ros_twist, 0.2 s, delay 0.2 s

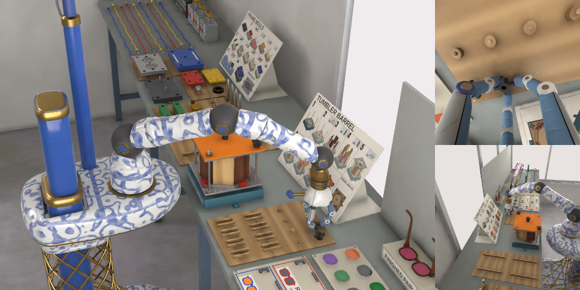R 604 -282 18, 0 -1 -100, 74 67 -1, 29, tips 0 -24 147, 19 11 147, -19 11 147. Base. Camera -224 -1748 1349, 27 80 -53, 95 -32 0

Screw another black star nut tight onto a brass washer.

twist: {linear: {x: 0.000, y: 0.000, z: 0.000}, angular: {x: 0.00, y: 0.00, z: 0.00}}
gripper: {position: 0.009}
thumb: {thumb_x: 0.000, thumb_y: 0.066, thumb_z: -0.037}
index: {index_x: -0.080, index_y: -0.047, index_z: -0.061}
middle: {middle_x: 0.080, middle_y: -0.048, middle_z: -0.059}
cmd_vel: {linear: {x: 0.000, y: 0.000}, angular: {z: 0.00}}
